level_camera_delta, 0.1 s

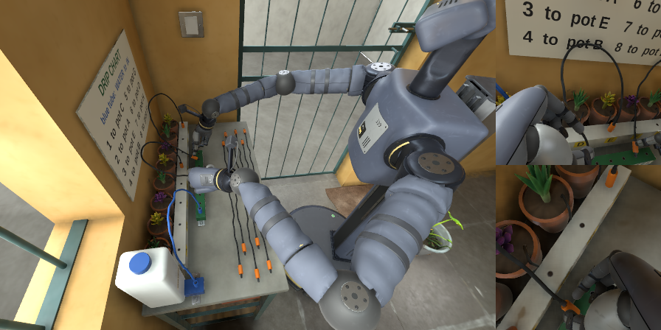R -191 692 667, -20 78 -59, -29 53 80, 6, tips 16 32 124, 16 63 124, 6 43 74, -10 40 66, -21 39 59. L -119 554 459, -17 65 74, 98 0 22, 9, tips 15 -30 125, 15 -65 126, 6 -44 75, -10 -40 66, -21 -39 60. Base. Camera 751, 4 75 66, 100 -6 0

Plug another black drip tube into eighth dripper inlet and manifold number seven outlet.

R496508494500500502494t500511497i501490497m500500498r500500498l500500498 L500500500500500500501t500500500i500500500m500500500r500500500l500500500 B500500500
